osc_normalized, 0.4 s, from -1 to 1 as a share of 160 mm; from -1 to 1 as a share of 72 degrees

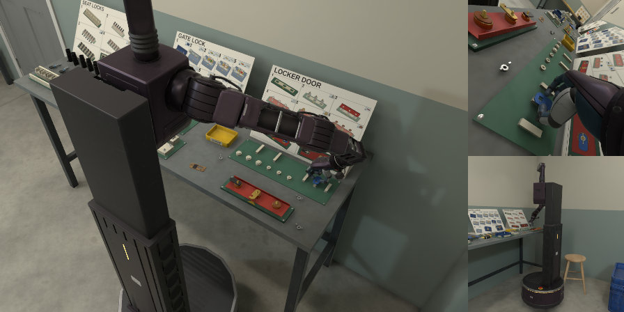R 427 -361 825, 0 0 -100, 1 100 -1, 9, tips 15 23 91, 16 53 92, 5 37 55, -8 34 49, -17 34 45. Base. Camera -494 -653 1803, 59 43 -68, 58 -81 0

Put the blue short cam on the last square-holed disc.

[-0.303, 0.088, 0.194, 0.000, -0.007, -0.335, 1.00, 0.000, 0.000, 0.000, 0.000, 0.000, 0.000, 0.000, 0.006, -0.012, -0.003, 0.007, -0.007, 0.000, 0.000, 0.000, 0.000, 0.000, 0.000]
